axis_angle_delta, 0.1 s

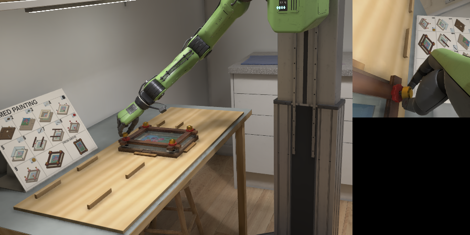R 355 -605 86, -14 -50 -85, 96 -28 0, 9, tips 14 31 124, 16 64 125, 6 45 63, -10 43 55. Base. Camera 1536 530 648, -77 -56 -30, -57 82 -7

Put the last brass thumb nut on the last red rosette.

position: 0.1 0.0 -0.2; rotation: 0.14 0.10 -0.99 0.3; gripper: 0.0; thumb: 0.4 1.3 -0.3; index: 0.2 -1.4 -0.4; middle: 0.0 0.0 0.0; ring: 0.0 0.0 0.0
base: 0.0 0.0 0.0
